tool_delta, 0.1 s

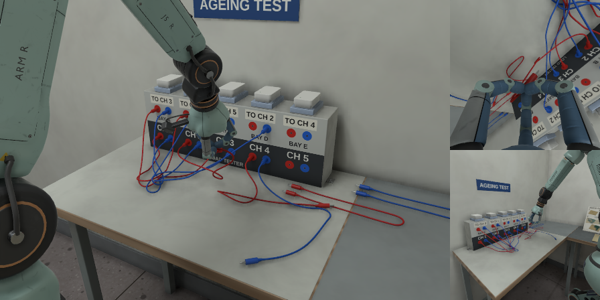R -36 383 804, 8 91 40, 21 -40 89, 0, tips 0 -8 133, 6 3 130, -7 7 133. Base. Camera 546, -1 43 90, 100 3 0

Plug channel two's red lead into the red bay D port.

R494526500486495540499t500513491i487493489m515488485 B500500500
